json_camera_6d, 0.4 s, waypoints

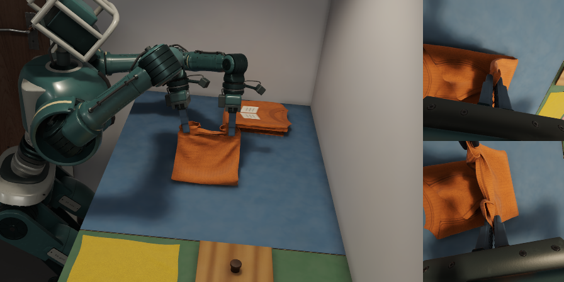R -78 -40 1567, 17 96 23, -5 25 -97, 6. L 63 -29 1570, -4 97 25, -4 25 -97, 5. Base. Camera 1708, 8 -85 -51
{"right": {"position": [-0.078, -0.040, 1.567], "rotation": [0.984, -0.151, -0.089, -0.050, 0.245, -0.968], "gripper": 0.006}, "left": {"position": [0.063, -0.029, 1.570], "rotation": [0.999, 0.045, -0.029, -0.039, 0.248, -0.968], "gripper": 0.005}, "base": [0.000, 0.000, 0.000]}

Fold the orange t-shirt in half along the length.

{"right": {"position": [-0.078, -0.038, 1.623], "rotation": [0.984, -0.163, -0.069, -0.041, 0.171, -0.984], "gripper": 0.003}, "left": {"position": [0.062, -0.028, 1.628], "rotation": [0.999, 0.040, -0.026, -0.033, 0.173, -0.984], "gripper": 0.003}, "base": [0.000, 0.000, 0.000]}
